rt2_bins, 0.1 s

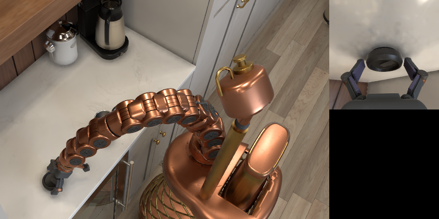R 474 504 14, 30 36 -88, -76 65 0, 96. Camera -116 947 1566, 22 -53 -82, -83 -54 12

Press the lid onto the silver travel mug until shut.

0 128 128 128 128 128 128 77
